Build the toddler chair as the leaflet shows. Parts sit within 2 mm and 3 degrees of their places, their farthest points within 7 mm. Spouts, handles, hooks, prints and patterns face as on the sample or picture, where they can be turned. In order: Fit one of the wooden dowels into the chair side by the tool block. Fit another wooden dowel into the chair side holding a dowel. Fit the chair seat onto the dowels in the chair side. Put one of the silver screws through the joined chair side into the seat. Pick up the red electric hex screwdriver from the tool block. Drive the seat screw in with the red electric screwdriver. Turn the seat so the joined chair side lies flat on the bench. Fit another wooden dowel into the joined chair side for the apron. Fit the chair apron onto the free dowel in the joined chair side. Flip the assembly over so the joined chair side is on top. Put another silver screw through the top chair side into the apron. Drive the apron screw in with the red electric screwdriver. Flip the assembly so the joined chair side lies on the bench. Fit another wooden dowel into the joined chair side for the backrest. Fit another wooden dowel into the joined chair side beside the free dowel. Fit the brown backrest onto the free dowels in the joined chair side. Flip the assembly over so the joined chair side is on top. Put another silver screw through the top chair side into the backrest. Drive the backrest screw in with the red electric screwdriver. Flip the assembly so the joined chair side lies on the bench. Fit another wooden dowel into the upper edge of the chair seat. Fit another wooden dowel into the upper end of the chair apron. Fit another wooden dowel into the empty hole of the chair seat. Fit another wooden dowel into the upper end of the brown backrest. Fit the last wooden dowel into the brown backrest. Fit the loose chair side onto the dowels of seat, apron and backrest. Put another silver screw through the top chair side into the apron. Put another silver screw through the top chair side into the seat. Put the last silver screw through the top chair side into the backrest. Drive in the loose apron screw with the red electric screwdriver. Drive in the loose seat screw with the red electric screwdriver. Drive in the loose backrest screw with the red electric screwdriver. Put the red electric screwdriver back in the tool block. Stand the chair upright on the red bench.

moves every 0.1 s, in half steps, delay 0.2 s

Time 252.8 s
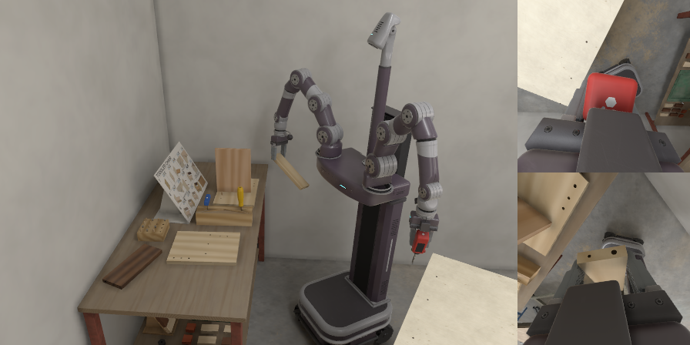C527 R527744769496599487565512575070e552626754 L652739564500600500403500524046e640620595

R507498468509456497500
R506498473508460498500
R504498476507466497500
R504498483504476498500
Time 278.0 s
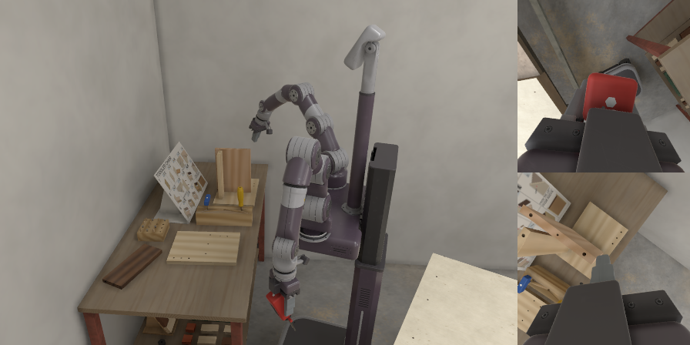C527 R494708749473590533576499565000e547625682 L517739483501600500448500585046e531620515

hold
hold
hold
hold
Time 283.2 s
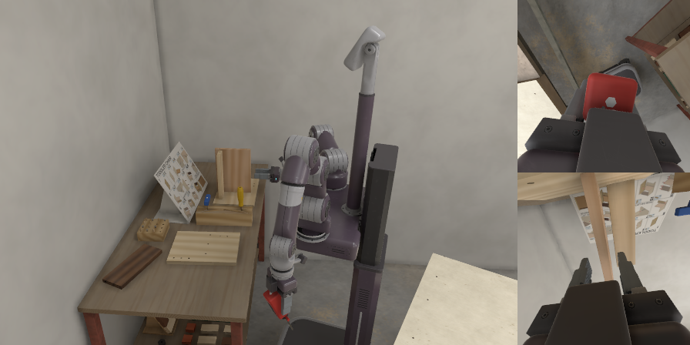C527 R494755744400500509491500400045e562697704 L517739484500600500449500586046e530620514

hold
hold
hold
hold
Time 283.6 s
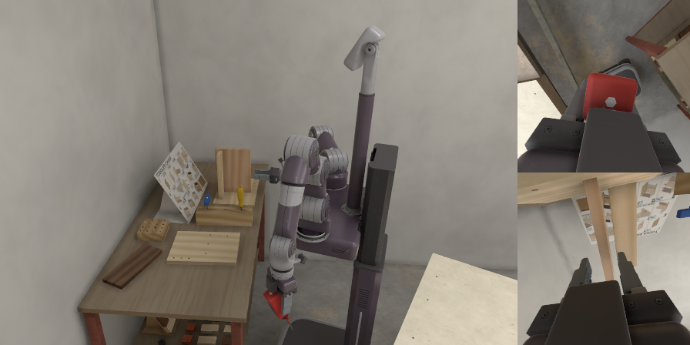C527 R494756744400500509491499400045e561698704 L517739484500600500449500586046e530620514

R501496503
hold
R500498500
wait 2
R494498498
R484498499502498501500
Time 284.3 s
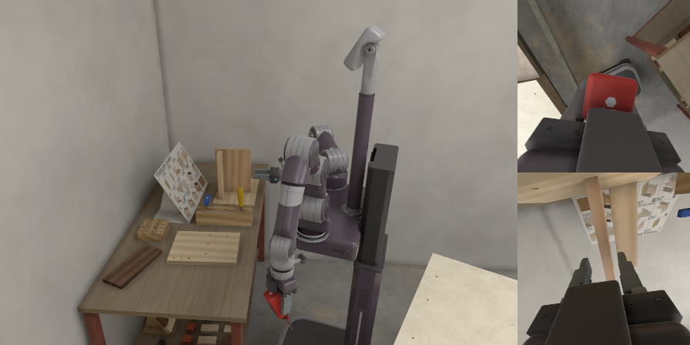C527 R493755744400500509491499400045e561697704 L517739484500600500449500586046e530620514

R469498499
R455498499
R441496502
R434496502501500498500
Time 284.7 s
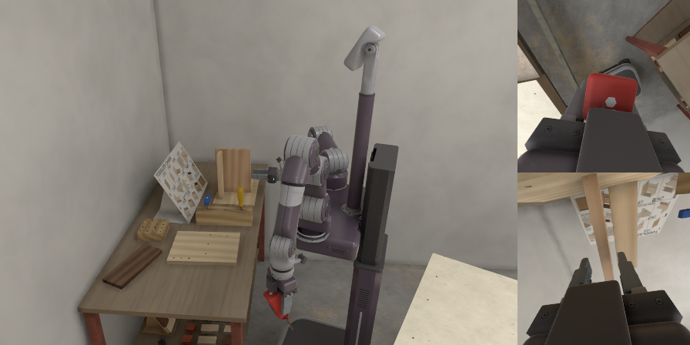C527 R490755744400500508492500400045e559698704 L517739484500600500449500586046e530620514

R436498503
R442498505
R455498503
R469498503
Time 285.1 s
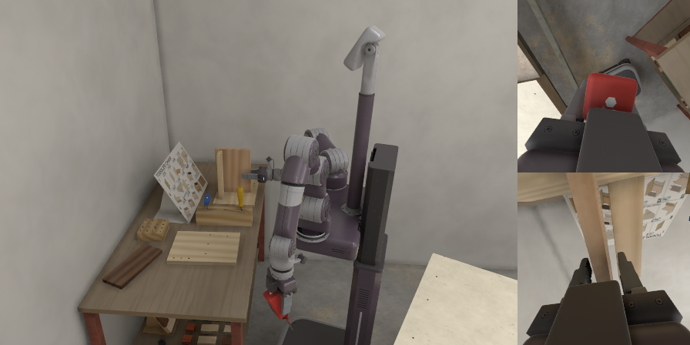C527 R476755745400500508492501400045e551701702 L517739484500600500449500586046e530620514

R482498502
R492498502
hold
hold
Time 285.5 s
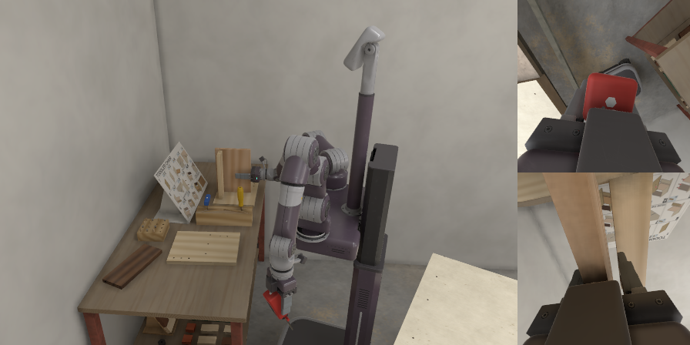C527 R468755746400500508492501400045e547703701 L517739484500600500449500586046e530620514

R501498498
hold
R501498498500500500460
R500498500500500500460
R502498501500500500472
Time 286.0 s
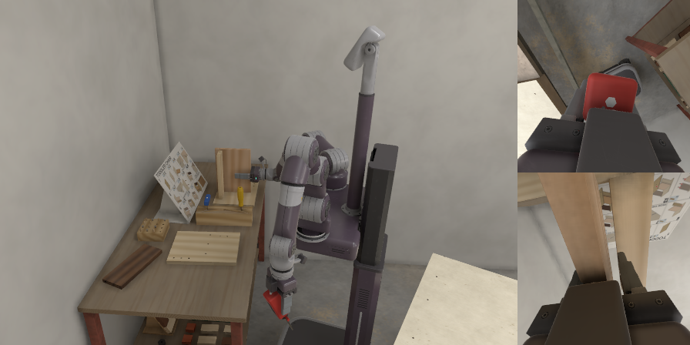C527 R467755746400500508492501400043e547703701 L517739484500600500449500586046e530620514

hold
R501500498502500501500
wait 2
R500494500
R500488500
R500476500499500502500
R500462500494500501500
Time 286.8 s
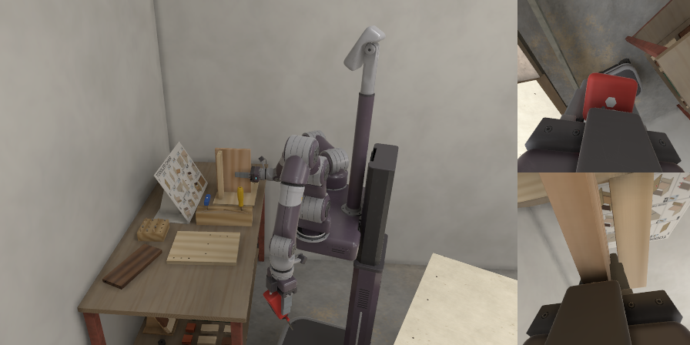C527 R467755746400500508492500400022e547703701 L517739484500600500449500586046e530620514

R503444499486498503500
R503434499477498509500
R501428498471500512500
R500430500465500510500
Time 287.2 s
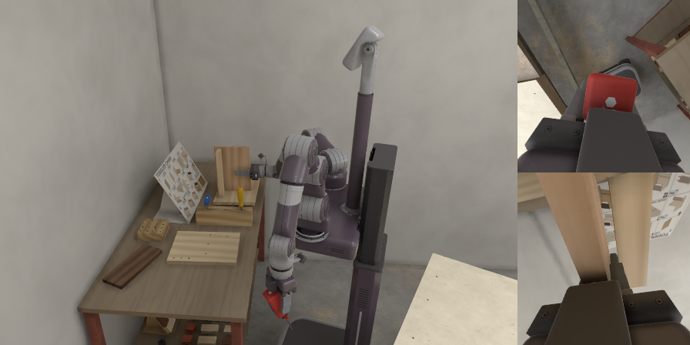C527 R467751746400504508492493401022e547696701 L516738485500600500449500586046e530620514

R500438500462500511500
R500446500459500511500
R500452500459500511500
R502458501459500511500
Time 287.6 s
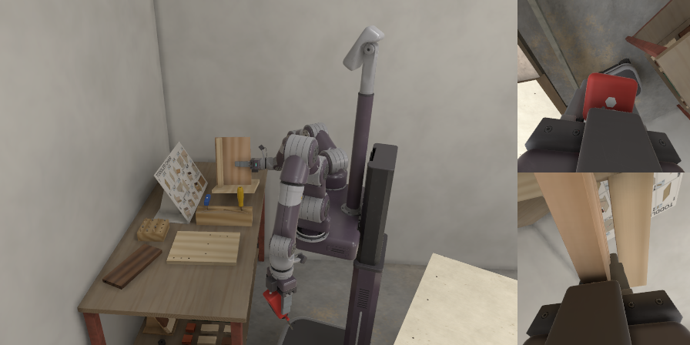C527 R468739746400503508492465407022e547685702 L517738484500600500449500586046e530620514

R502466501459502511500
R503474499458502508500
R503482499458500508500
R503488502457500510500
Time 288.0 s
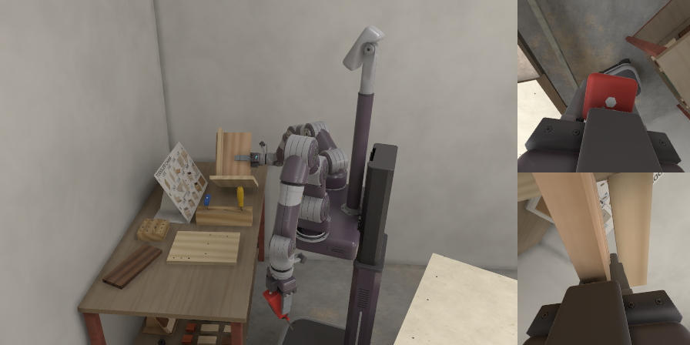C527 R468733746400501508493436423022e547680702 L517738484500600500449500586046e530620514

R503498502456500509500
R504502501456500509500
R504510501456502509500
R503516502456502509500
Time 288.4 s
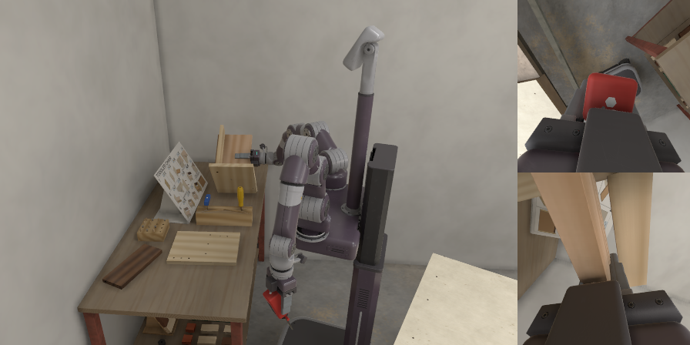C527 R468732747400501508495417445022e546679703 L517738484500600500449500586046e530620514

R503522502456500509500
R504526501456500509500
R503526502454502508500
R503524502454502508500
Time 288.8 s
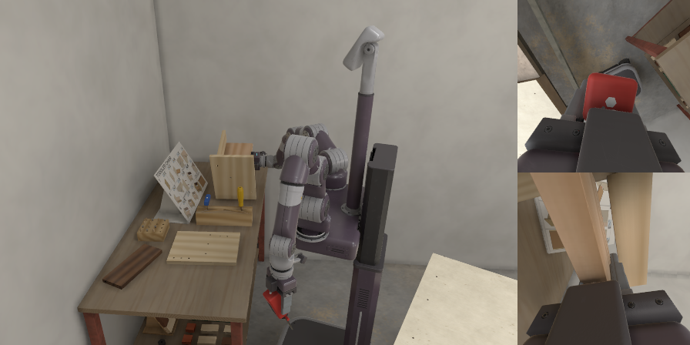C527 R468738748400501508498402480022e546684704 L517738484500600500449500586046e530620514

R505516503453502510500
R505508503455502511500
R505500503456500509500
R503496502454500508500
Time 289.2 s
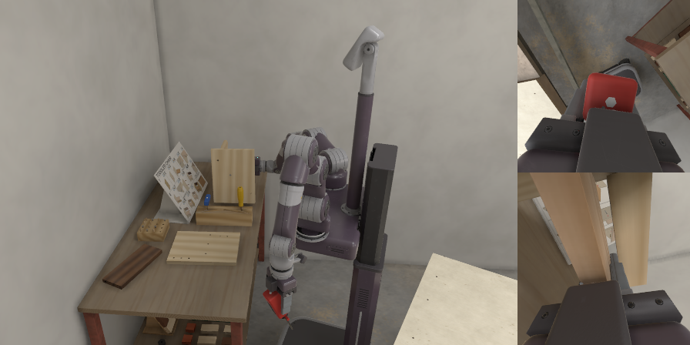C527 R468745749400501508500401514022e546691706 L516738484500600500449500586046e530620514

R502490504454502508500
R503490502454502508500
R503488502456502509500
R505488503456502509500
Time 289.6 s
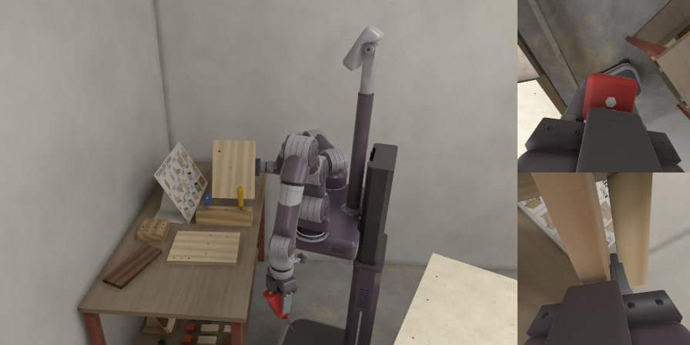C527 R468747750400501509503411546022e546693706 L517738484500600500449500586046e530620514

R505490503456500509500
R503490502457500510500
R503490502457502510500
R502488504457502507500
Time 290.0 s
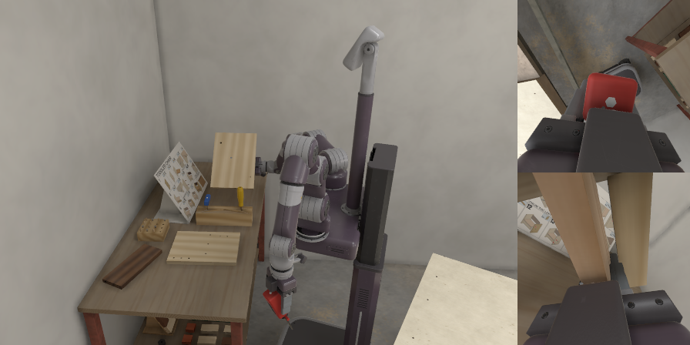C527 R469746752400501509506429571022e546693707 L517738484500600500449500586046e530620514

R503490502457500507500
R503488502458500508500
R504490501460500509500
R502490501463502509500
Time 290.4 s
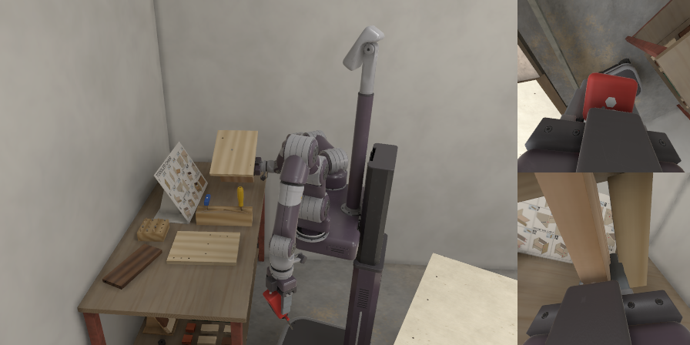C527 R469747753400502509508462592022e546693708 L517738484500600500449500586046e530620514

R502492501468502508500
R503494499476500508500
R504494498487500506500
R502492497497500505500
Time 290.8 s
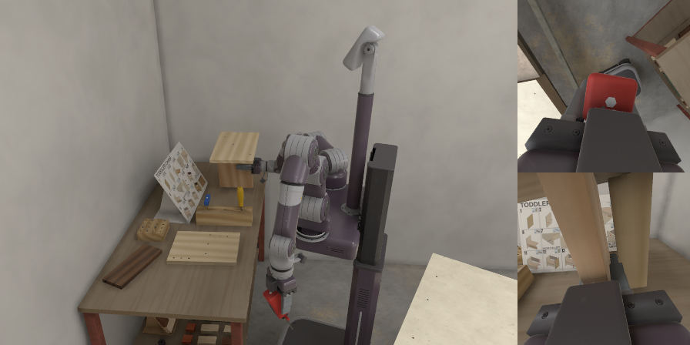C527 R469747754401502510510492599022e546693708 L517738485500600500449500586046e530620514

R502490497500500507500
hold
R502488497
hold
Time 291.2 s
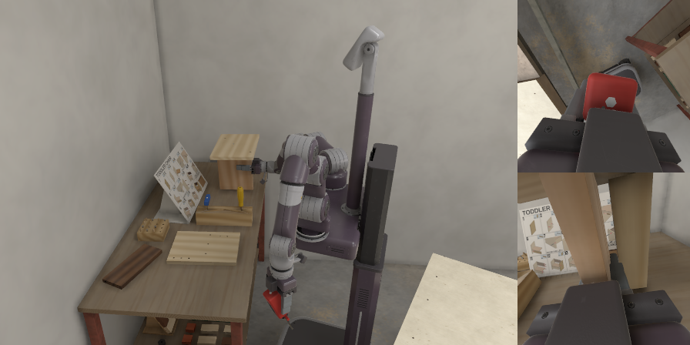C527 R469748754400502510510500600022e546694709 L517738484500600500449500586046e530620514

hold
hold
R503486495
R503484492
hold
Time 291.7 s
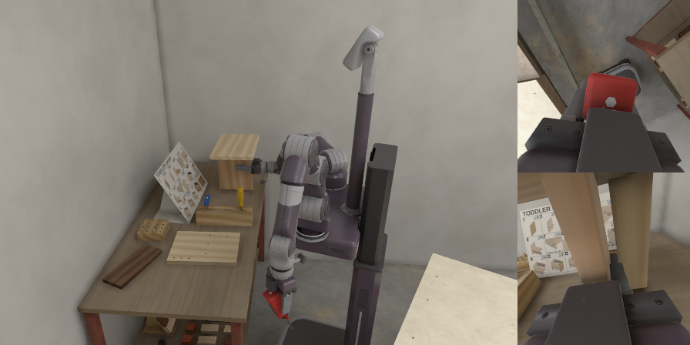C527 R469748754401501510510500600022e546694709 L517738484500600500449500586046e530620514

hold
hold
hold
R502492497
R502494497
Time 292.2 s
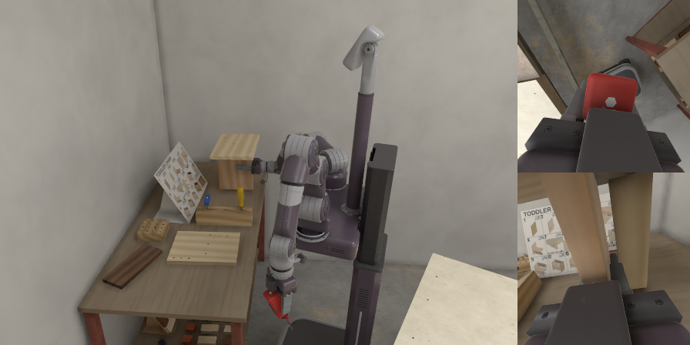C527 R469748754401501510510500600022e546693709 L517738484500600500449500586046e530620514

R502498497502500508500
R502500497
R502506497500500507500
R502504497
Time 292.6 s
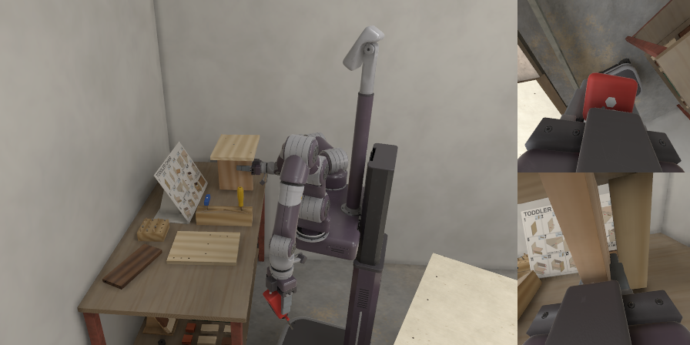C527 R469749754400499510510500600022e546695708 L517738484500600500449500586046e530620514

R503502495
R502498497501500506500
hold
R501498498
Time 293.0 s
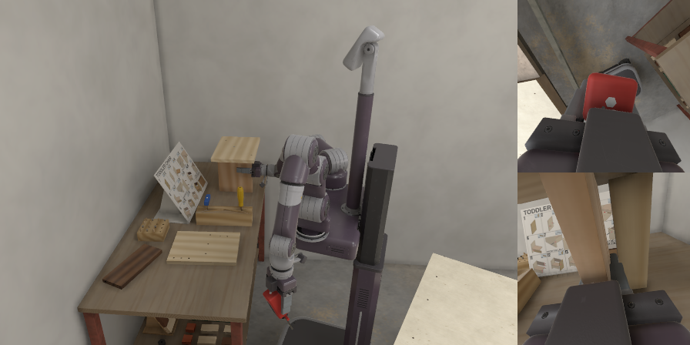C527 R469752753400498510510500600022e547700708 L517738485500600500449500586046e530620514

hold
hold
R502498497
hold
hold
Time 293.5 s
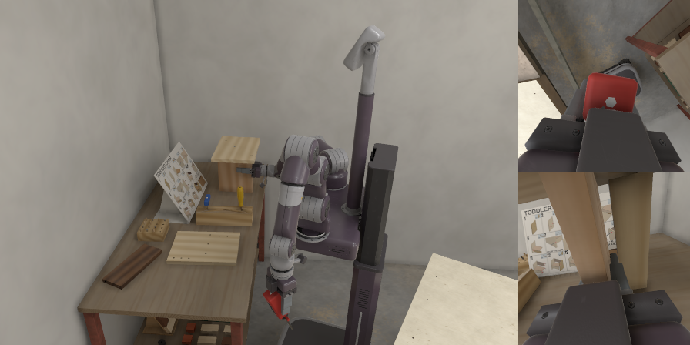C527 R469752754400497510510500600022e547701708 L517739484500600500449500586046e530620514

hold
R502496497
R502494497
R501492498499500502500
hold
R501490498501502503500
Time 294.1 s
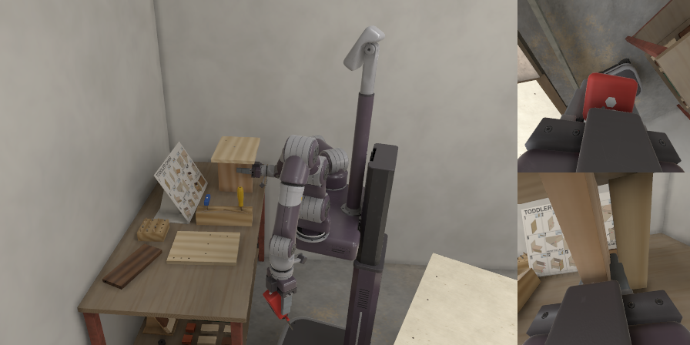C527 R469752753400498510510499600022e547701708 L517739484500600500449500586046e530620514

hold
hold
R503496499500500500524
hold
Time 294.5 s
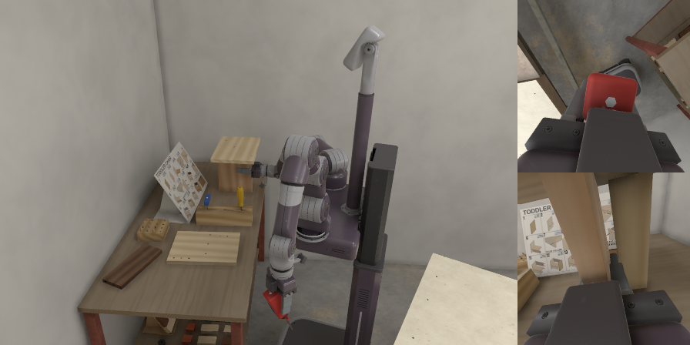C527 R469752753401497510510499599022e546700708 L516739484500600500449500586046e530620514

hold
hold
hold
hold
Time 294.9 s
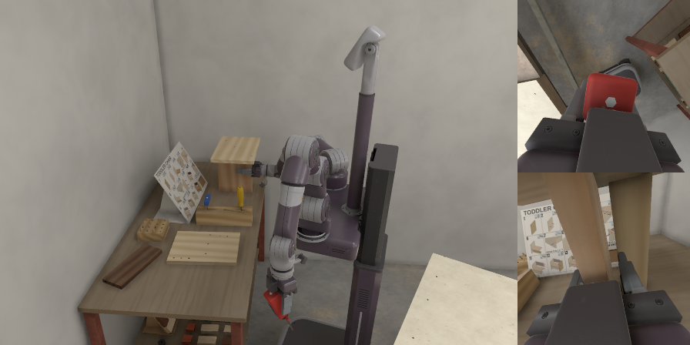C527 R469751753401497510510499599046e546700708 L517739484500600500449500586046e530620514

hold
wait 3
R502500501
hold
R502500501
